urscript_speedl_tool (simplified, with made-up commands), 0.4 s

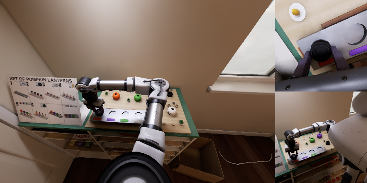R -258 513 361, 1 100 1, 97 -1 -25, 47. Base. Camera 1448, 0 68 73, 100 0 0

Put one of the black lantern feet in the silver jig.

speedl(in_tool([-0.001, -0.002, 0.031, 0.00, 0.00, 0.00]), a=5)
rq_move(168)
set_base([0.000, 0.000, 0.000])
